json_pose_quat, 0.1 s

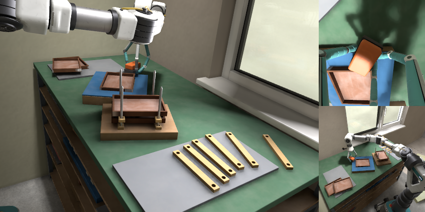R 506 -593 859, -6 7 -100, -65 -76 -1, 37, tips 0 -44 198, 8 13 195, -9 13 195. Base. Camera -731 -481 1290, 88 -17 -44, -15 -98 8
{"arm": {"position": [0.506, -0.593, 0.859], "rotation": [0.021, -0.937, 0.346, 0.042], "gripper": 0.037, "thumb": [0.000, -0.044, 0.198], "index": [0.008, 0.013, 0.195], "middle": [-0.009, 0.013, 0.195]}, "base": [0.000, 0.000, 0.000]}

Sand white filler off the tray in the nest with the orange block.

{"arm": {"position": [0.500, -0.604, 0.862], "rotation": [0.022, -0.937, 0.346, 0.043], "gripper": 0.022, "thumb": [0.000, -0.004, 0.188], "index": [0.005, -0.012, 0.189], "middle": [-0.011, -0.012, 0.191]}, "base": [0.000, 0.000, -0.001]}
